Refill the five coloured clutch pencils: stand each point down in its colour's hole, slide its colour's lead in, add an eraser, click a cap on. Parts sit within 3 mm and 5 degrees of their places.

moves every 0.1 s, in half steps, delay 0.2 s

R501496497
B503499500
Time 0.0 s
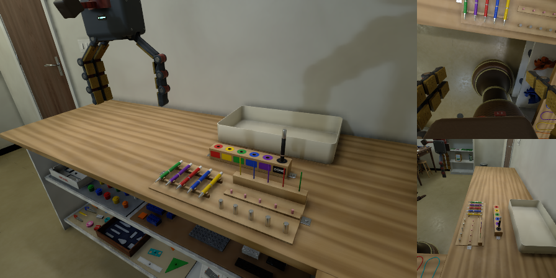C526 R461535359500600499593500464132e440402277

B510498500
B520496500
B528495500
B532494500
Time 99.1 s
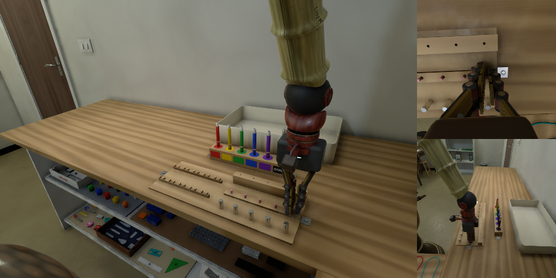C526 R546605359500600500585500447005e505448318

R497460499
R497434499
R496412505
R496402529
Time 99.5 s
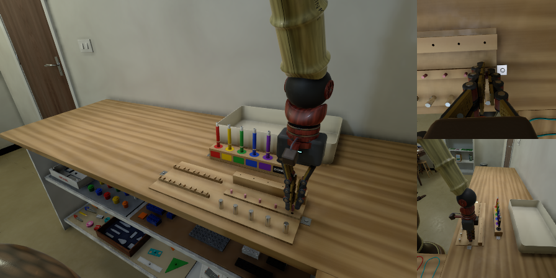C526 R546600359500600500585500447005e504445317

R494406558
R492420583
R491430599
R490436604
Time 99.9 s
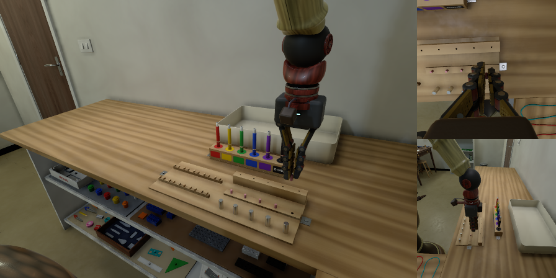C526 R546581367500600500585500447005e498435314

R490440604
R489448607
R489460607
R490474597
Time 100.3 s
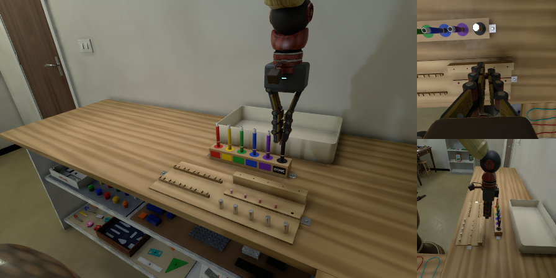C526 R544569390500600499585500447005e493435321

R491486582
R493494556
R496496537
R499496516
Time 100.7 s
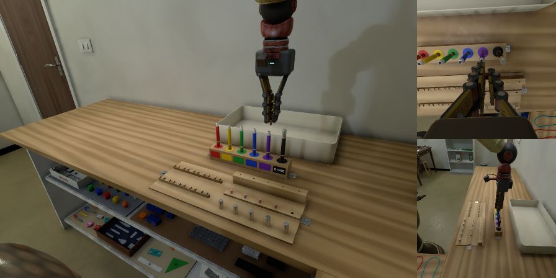C526 R542564409500600499585500447005e492443331

Re506506513
hold
R498498497
hold
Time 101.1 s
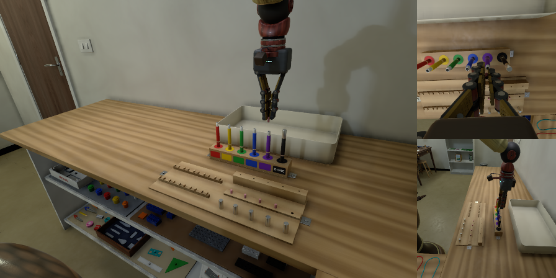C526 R542564413500600500585500447005e492445334

R499498498
R501510497
R502522496
R502526496
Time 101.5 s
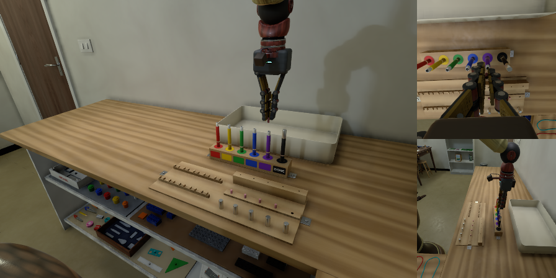C526 R542565413500600500585500447005e492445334

R501522497502500499500
R499516498
R498512497
R496510498
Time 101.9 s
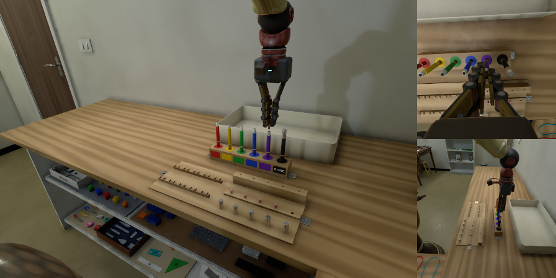C526 R543571413500600500585500447005e493448335

R498510497
R499508498
R499506498
hold
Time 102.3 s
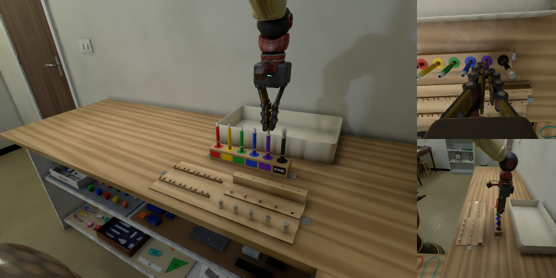C526 R543573412500600500585500447005e493449335

hold
R499496498
hold
hold
hold
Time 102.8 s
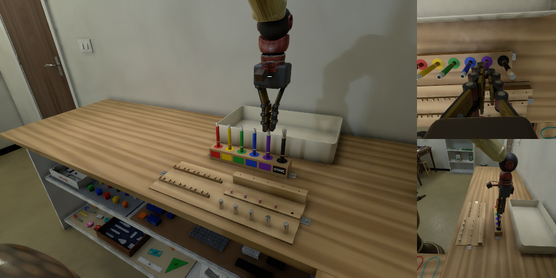C526 R543574413500600500585500447005e494450336

R498496497500500500510
hold
hold
hold
hold
